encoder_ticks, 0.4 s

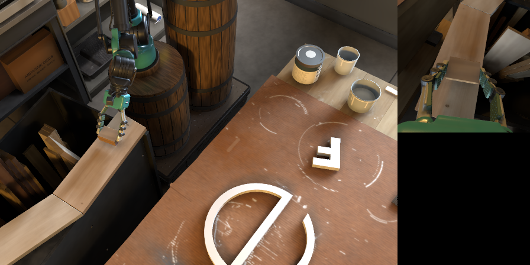R joints -42 -1 135 157 -54 35, 650 246 915, 65 16 -74, 24 -97 0, 73. Camera 1100 1075 2203, -42 -36 -83, -62 79 -3
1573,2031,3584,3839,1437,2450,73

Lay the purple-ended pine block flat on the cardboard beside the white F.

1480,1995,3475,3797,1415,2516,63
